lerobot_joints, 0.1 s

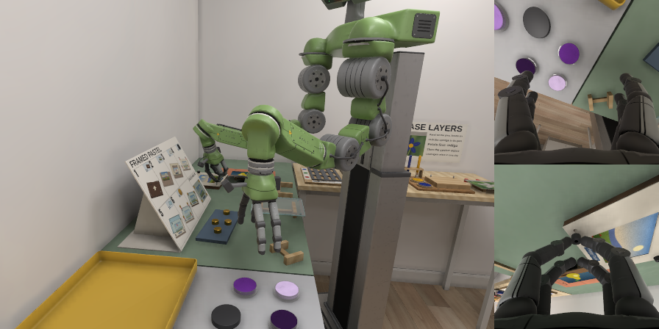R joints 7 -2 50 55 93 156 143, 457 -325 54, -28 -28 -92, 72 -69 -1, 12, tips 18 -14 147, 18 14 147, -18 8 144, -18 -9 144. L joints 31 -26 85 55 62 -150 131, 412 393 139, 0 0 -100, 17 -98 0, 126, tips 18 74 147, 18 -74 147, -18 -74 147, -18 74 147. Torso joints 723. Base. Camera 549 1036 478, -16 -95 -26, -99 15 4
{"right_j1.pos": 7.3, "right_j2.pos": -2.1, "right_j3.pos": 49.8, "right_j4.pos": 54.8, "right_j5.pos": 93.0, "right_j6.pos": 155.6, "right_j7.pos": 142.7, "right_grip.pos": 9, "right_thumb_x.pos": 18.0, "right_thumb_y.pos": -13.9, "right_thumb_z.pos": 146.9, "right_index_x.pos": 18.4, "right_index_y.pos": 13.7, "right_index_z.pos": 146.5, "right_middle_x.pos": -18.4, "right_middle_y.pos": 8.2, "right_middle_z.pos": 144.5, "right_ring_x.pos": -18.4, "right_ring_y.pos": -8.7, "right_ring_z.pos": 144.3, "left_j1.pos": 30.7, "left_j2.pos": -26.0, "left_j3.pos": 84.5, "left_j4.pos": 55.3, "left_j5.pos": 61.8, "left_j6.pos": -149.9, "left_j7.pos": 131.1, "left_grip.pos": 100, "left_thumb_x.pos": 18.4, "left_thumb_y.pos": 74.0, "left_thumb_z.pos": 146.6, "left_index_x.pos": 18.4, "left_index_y.pos": -74.1, "left_index_z.pos": 146.5, "left_middle_x.pos": -18.4, "left_middle_y.pos": -74.1, "left_middle_z.pos": 146.5, "left_ring_x.pos": -18.4, "left_ring_y.pos": 74.1, "left_ring_z.pos": 146.5, "t1.pos": 723.5, "forward.pos": 0.0, "left.pos": 0.0, "turn_left.pos": 0.0}

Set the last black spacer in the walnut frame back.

{"right_j1.pos": 7.3, "right_j2.pos": -1.3, "right_j3.pos": 46.6, "right_j4.pos": 56.6, "right_j5.pos": 94.8, "right_j6.pos": 153.7, "right_j7.pos": 144.6, "right_grip.pos": 0, "right_thumb_x.pos": 18.0, "right_thumb_y.pos": -10.2, "right_thumb_z.pos": 145.5, "right_index_x.pos": 18.4, "right_index_y.pos": 7.5, "right_index_z.pos": 144.4, "right_middle_x.pos": -18.4, "right_middle_y.pos": 8.3, "right_middle_z.pos": 144.4, "right_ring_x.pos": -18.4, "right_ring_y.pos": -8.8, "right_ring_z.pos": 144.3, "left_j1.pos": 30.7, "left_j2.pos": -26.1, "left_j3.pos": 84.5, "left_j4.pos": 55.3, "left_j5.pos": 61.8, "left_j6.pos": -149.9, "left_j7.pos": 131.1, "left_grip.pos": 100, "left_thumb_x.pos": 18.4, "left_thumb_y.pos": 74.0, "left_thumb_z.pos": 146.6, "left_index_x.pos": 18.4, "left_index_y.pos": -74.1, "left_index_z.pos": 146.5, "left_middle_x.pos": -18.4, "left_middle_y.pos": -74.1, "left_middle_z.pos": 146.5, "left_ring_x.pos": -18.4, "left_ring_y.pos": 74.1, "left_ring_z.pos": 146.5, "t1.pos": 723.5, "forward.pos": 0.0, "left.pos": 0.0, "turn_left.pos": 0.0}
